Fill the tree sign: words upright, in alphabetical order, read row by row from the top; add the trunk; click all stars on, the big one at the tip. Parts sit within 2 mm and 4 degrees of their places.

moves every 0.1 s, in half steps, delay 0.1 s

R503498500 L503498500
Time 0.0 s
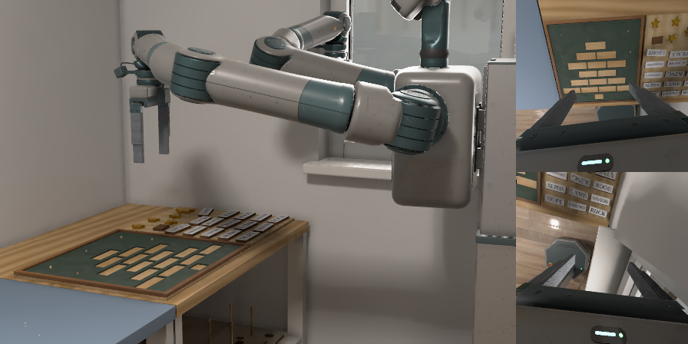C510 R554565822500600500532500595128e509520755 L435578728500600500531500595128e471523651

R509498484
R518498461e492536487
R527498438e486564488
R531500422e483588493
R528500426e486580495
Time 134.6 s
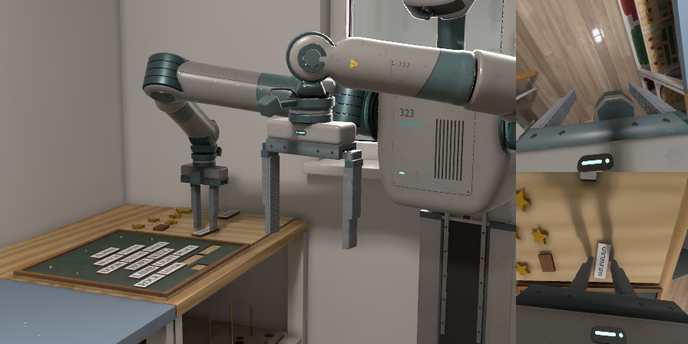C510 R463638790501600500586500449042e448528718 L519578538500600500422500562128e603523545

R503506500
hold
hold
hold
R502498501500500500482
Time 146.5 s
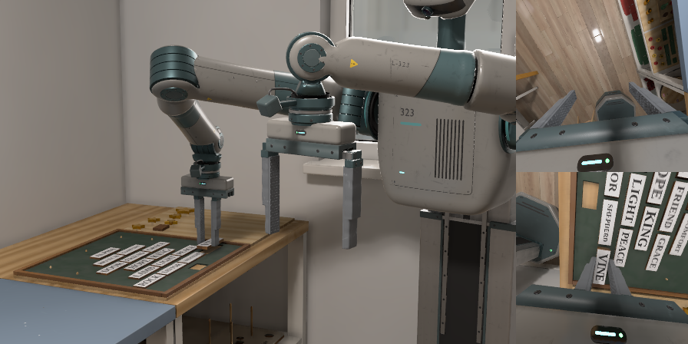C510 R467637745500600500409500541029e456523675 L519578539500600500422500562128e603523545

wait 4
R503504500
R504510498501498498500
R504514498
R503514500
R502512501
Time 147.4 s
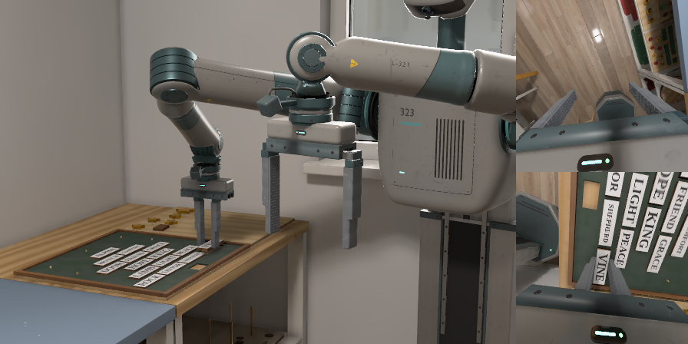C510 R467638744500600500408500540029e456524675 L519578538500600500422500562128e603523545

R503510502
hold
hold
hold
R503500500
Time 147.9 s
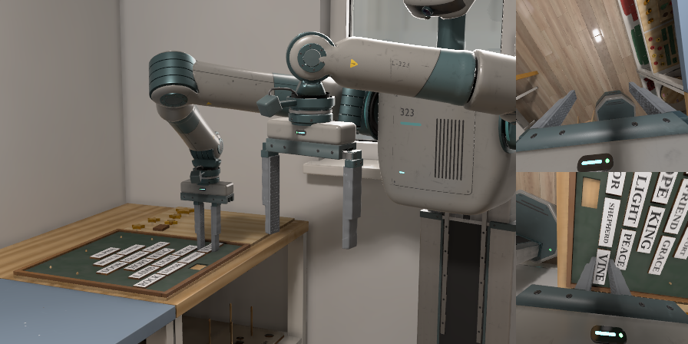C510 R467640745500600501408500540029e456526675 L519578538500600500422500562128e603523545

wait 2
R503500500500500500510
R503500500500500500504
R502494501
R502480501e506480495
R499468509500506500500e506470502
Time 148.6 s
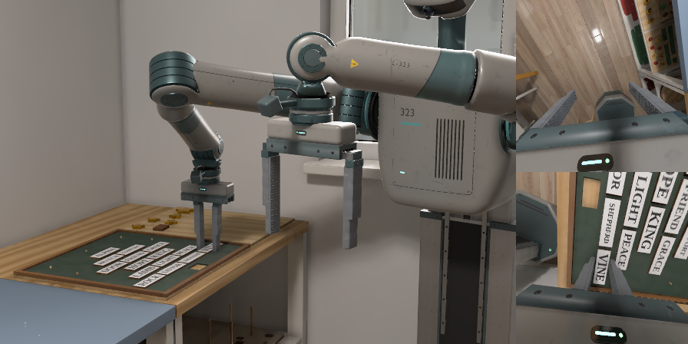C510 R467640744500600501408500540033e456526675 L519578538500600500422500562128e603523545

R489462522500516500500e502466514
R475466546500534500500e493472534
R456472572500554500500e483482559
R439480596500572500500e475490580
R426484614502588501500e471506592
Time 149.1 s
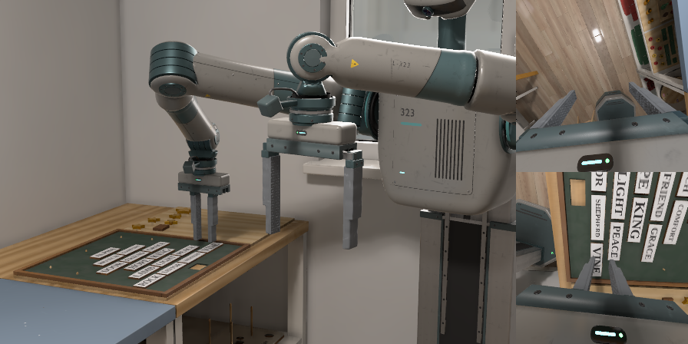C510 R464634750500600500415500553033e455521680 L519578538500600500422500562128e603523545

R420490627502596501500
R415492633502602501500
R415494636500602503500
R415498636500604503500
R419502631500600503500
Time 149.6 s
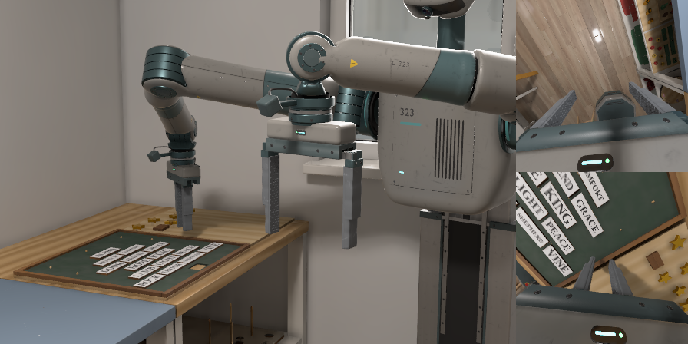C510 R448633774501600500462500593033e449524700 L519578538500600500422500562128e603523545

R424506620500592503500
R436508604502578501500
R448510583500564503500
R463510559500548503500
R475510539500532503500
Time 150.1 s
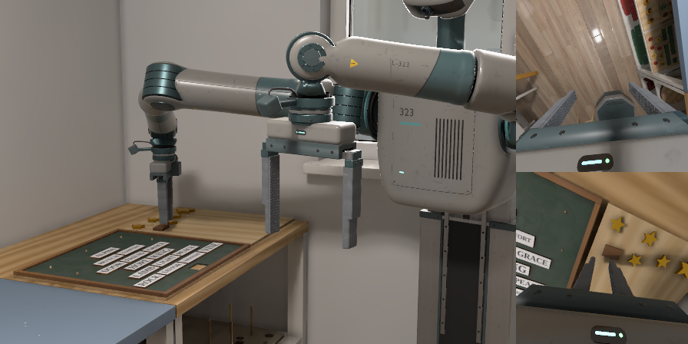C510 R434634797501600500520500598033e447534720 L519578539500600500422500562128e603523545

R485506521500518503500
hold
hold
hold
hold
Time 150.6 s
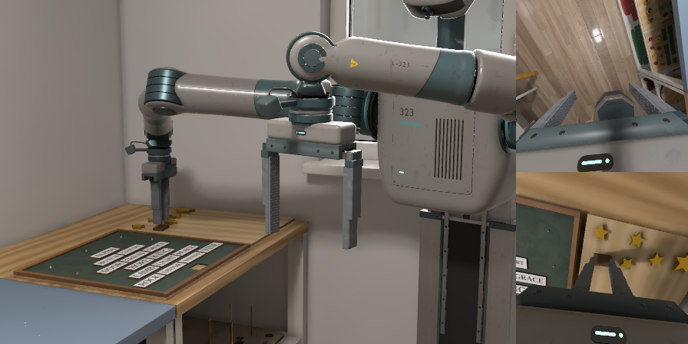C510 R430636802500600500534500594033e447537725 L519578538500600500422500562128e603523545

hold
R502498501500500500525
hold
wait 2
R503500500
R503506500
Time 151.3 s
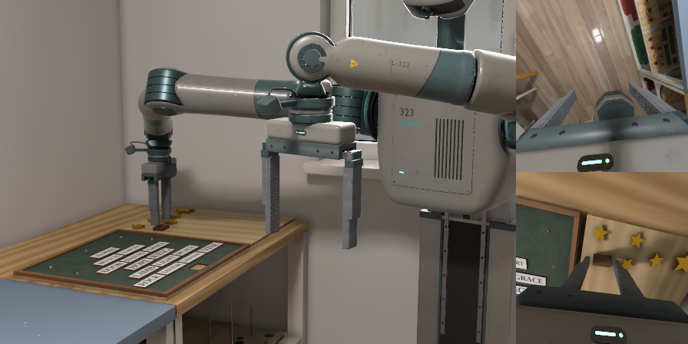C510 R430636802500600500534500594058e447537725 L519578538500600500422500562128e603523545

R502512501
R502518501
R502516501
R502512501
R503506500
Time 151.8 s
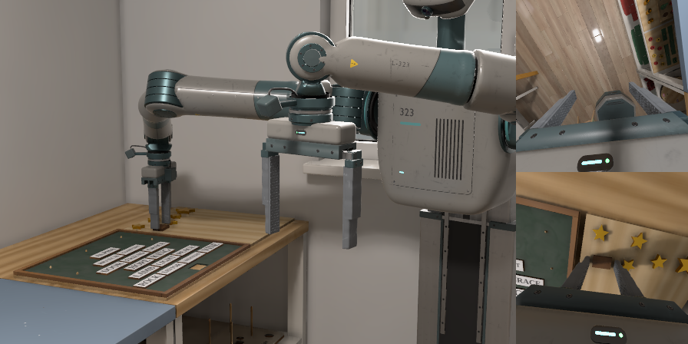C510 R430639802500600500534500594058e447538726 L519578538500600500422500562128e603523545

hold
R503500500
hold
hold
R504498501500500500480
hold
